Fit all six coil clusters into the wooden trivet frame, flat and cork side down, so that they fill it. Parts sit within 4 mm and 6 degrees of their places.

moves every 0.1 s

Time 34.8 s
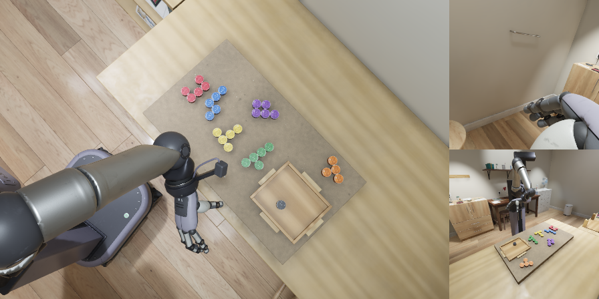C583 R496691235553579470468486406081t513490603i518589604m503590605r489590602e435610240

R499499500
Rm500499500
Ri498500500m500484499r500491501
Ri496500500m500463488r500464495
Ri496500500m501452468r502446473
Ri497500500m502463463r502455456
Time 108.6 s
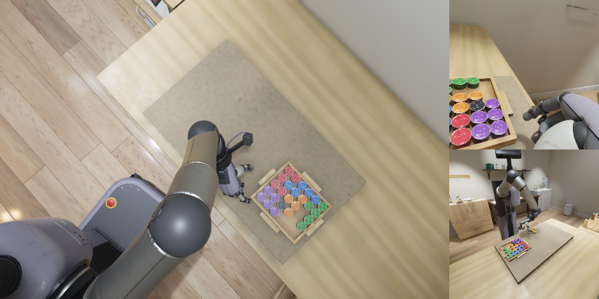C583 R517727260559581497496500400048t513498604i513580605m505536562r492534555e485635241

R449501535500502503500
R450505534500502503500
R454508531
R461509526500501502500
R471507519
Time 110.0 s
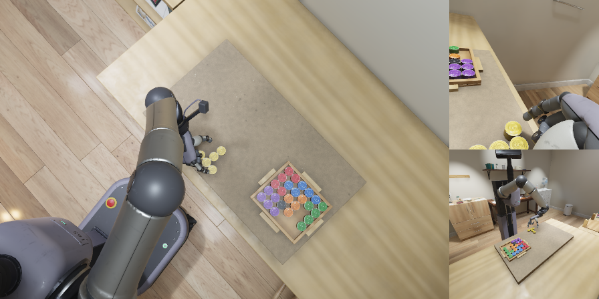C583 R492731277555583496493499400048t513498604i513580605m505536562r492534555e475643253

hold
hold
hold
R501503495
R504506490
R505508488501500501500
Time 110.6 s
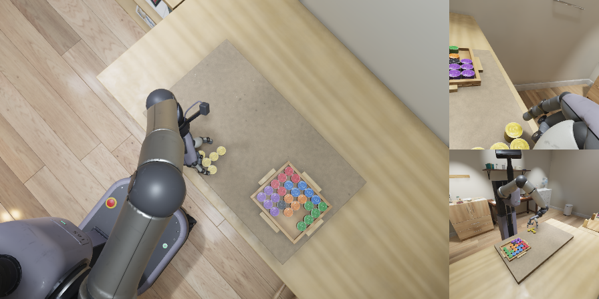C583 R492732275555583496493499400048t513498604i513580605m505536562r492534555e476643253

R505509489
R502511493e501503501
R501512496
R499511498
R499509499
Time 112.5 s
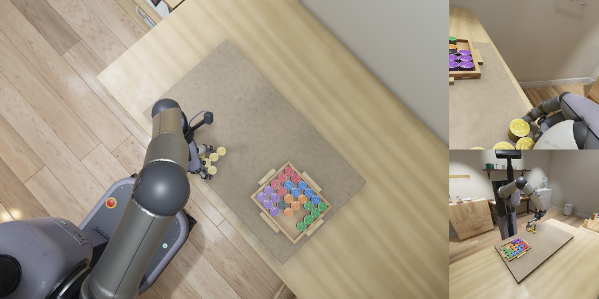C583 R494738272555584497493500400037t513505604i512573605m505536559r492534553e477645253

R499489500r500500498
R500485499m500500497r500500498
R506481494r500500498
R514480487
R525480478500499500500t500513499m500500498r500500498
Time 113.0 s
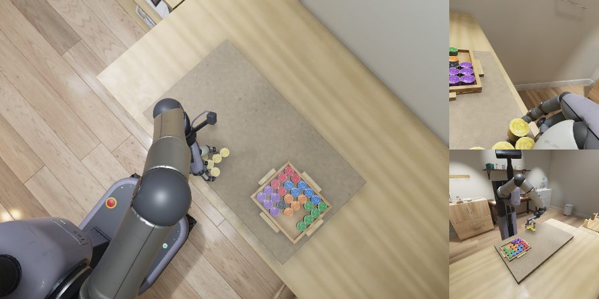C583 R497731270555584497494500400037t513505605i513573605m505536556r492534550e478640250

R533482470
R540485465500498500500
R543488462m500501498r500501498
R545492461499498500500
R545495460499498500500e517489471
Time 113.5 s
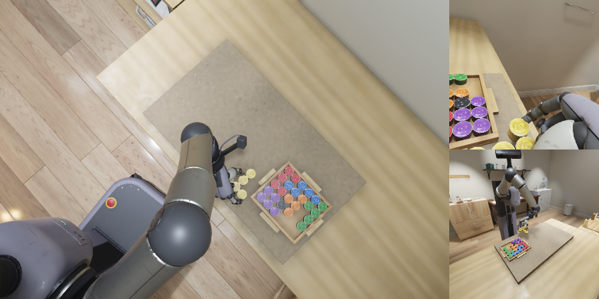C583 R515726255554584498496500400037t513506604i513573606m505537553r492535548e487632237

R545499460500498500500
R545502460500498500500r500501499
R545505460500498500500
R544507461500498500500
R541508464500498500500
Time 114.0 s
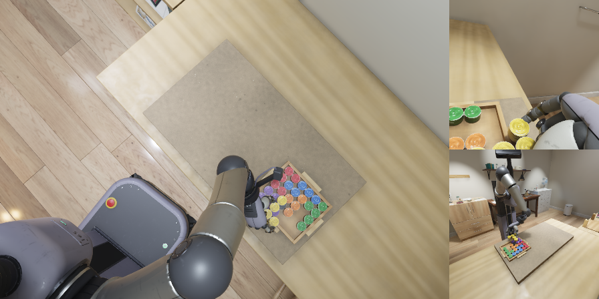C583 R533727240554584500499500400037t513506604i513573606m505537553r492536547e494631225

R537509467
R529507475500498499500
R520505482
R510502490
hold
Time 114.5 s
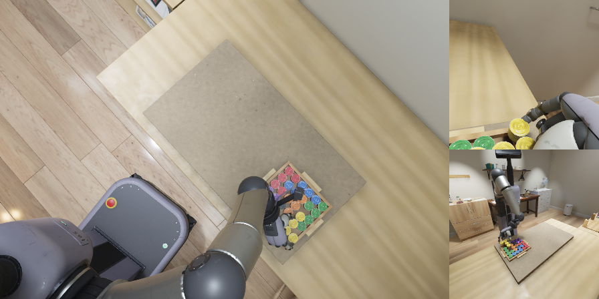C583 R546730229554584501501500400037t513506604i513573606m505537553r492536547e499633219

R500500499
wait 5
R499498501
hold
hold
R498501502499500500500
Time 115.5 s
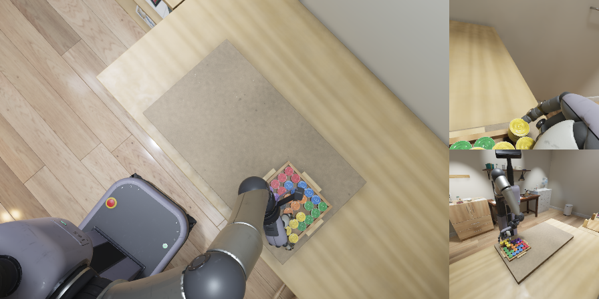C583 R546730229554584501501500400037t513506604i513573606m505537553r492536547e499633219

R498503502
R499504502
R499504502
R499504501500500499500
R499505500
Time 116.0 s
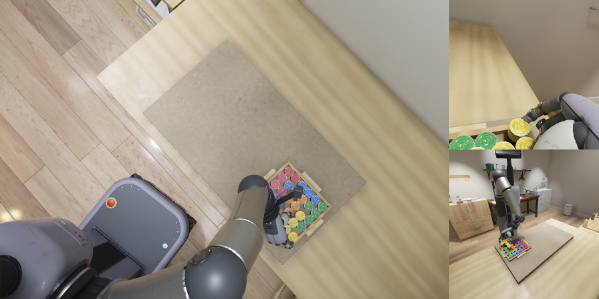C583 R546732230554584500501499400037t513506604i513573606m505537553r492536547e499635221

R499504500
hold
R500501502
R501500503
R502499504
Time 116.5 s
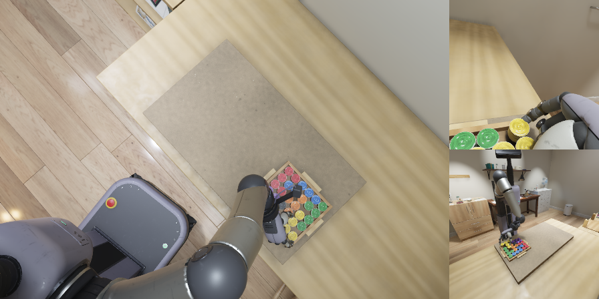C583 R546734230555584500501499400037t513506604i513573606m505537553r492536547e500636222

R502499504
R502499503
R502499503
R502499503
hold
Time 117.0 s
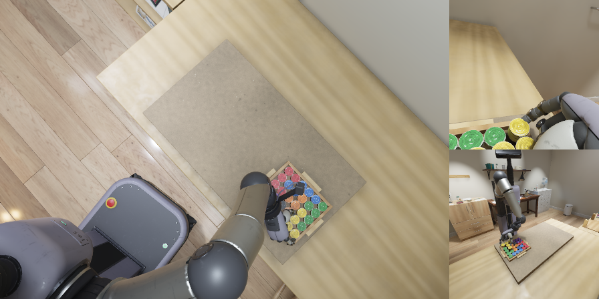C583 R548734232555584500501499400037t513506604i513573606m505537553r492536547e500637222

R500500502502500498500
R499501501504500496500
R499501500505500495500
R499500500504500496500
R499500500
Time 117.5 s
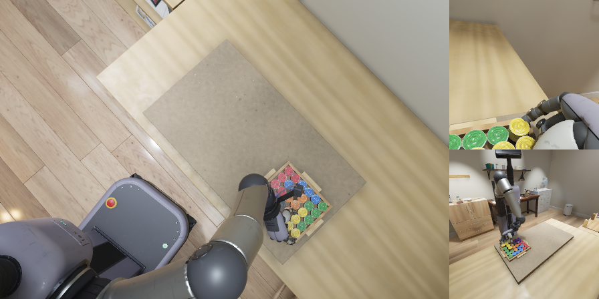C583 R548734232559581504501504400037t512506604i513573606m505537553r492536547e500636222

hold
R499499500500500499500
hold
hold
hold
Rt501506500i501493500
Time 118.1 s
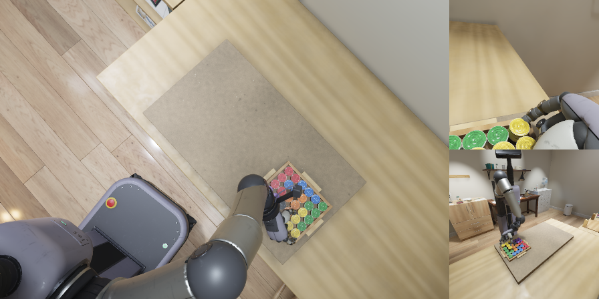C583 R548734232560580504501505400037t512506604i513573606m505537553r492536547e500636222

Rt500501500i500500501
Rt500499500i500502500
Rt500497500i500502500
Rt500496500i500503500
Ri500502500
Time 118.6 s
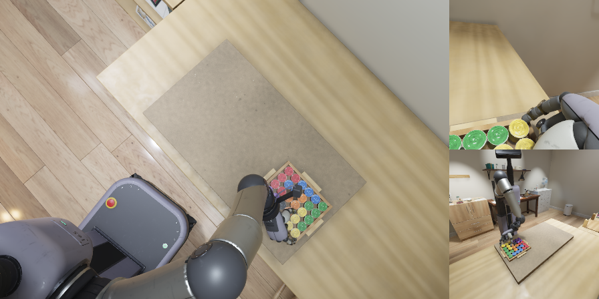C583 R548734232560580504501505400041t512503604i513577606m505537553r492536547e500636222

Rt500497500i500501500m500499503r500499502
Rm500499506r500498505
R499498500m500499506r500498505
R499495500m500500505r500499505
R499493500m500500504r500500504
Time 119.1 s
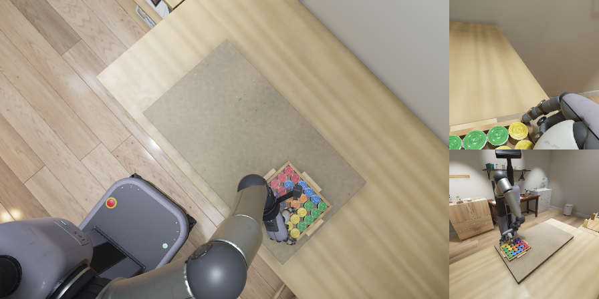C583 R548734232560580504501505400044t512500604i513578606m505536558r492534551e500636222

R499493499r500500503
R496490504t500493500i500508499m500500502r500500502
R491483512499500501500
R484474524r500500501
R477467535498500502500
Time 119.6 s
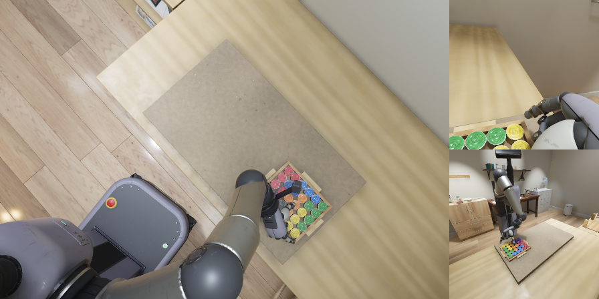C583 R547729234559581504501504400054t512494604i513585605m505536562r492534555e497632222

R473465542497500502500
R471466544497500502500
R474471539497500502500
R480478530
R487486519
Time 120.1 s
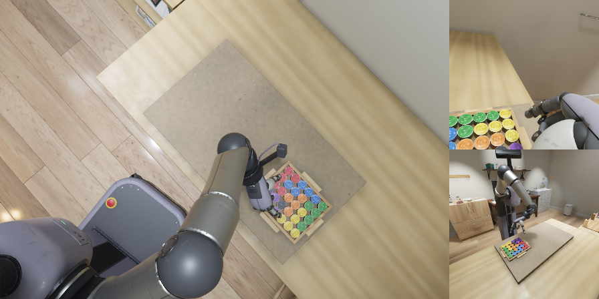C583 R535715252557582501501500400055t512493604i513585605m505536562r492534555e490628227

hold
R497497503
hold
hold
hold
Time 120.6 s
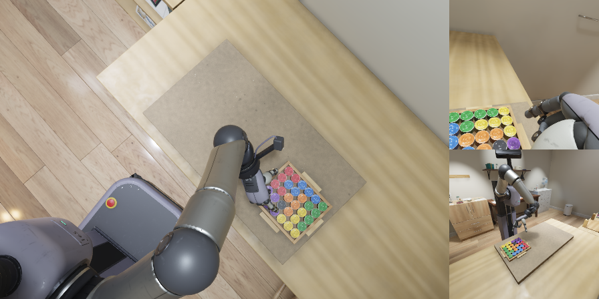C583 R533713254556583501501500400055t512493604i513585605m505536562r492534555e490627228

hold
hold
hold
hold
hold
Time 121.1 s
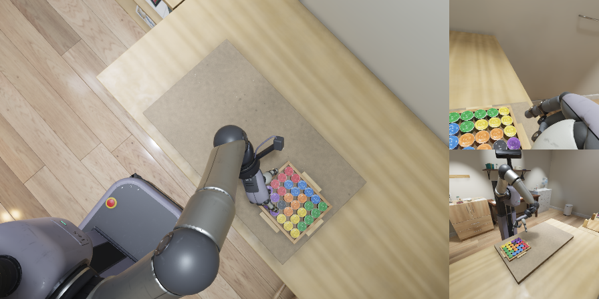C583 R533713254557582501501500400055t512493604i513585605m505536562r492534555e490627228

done
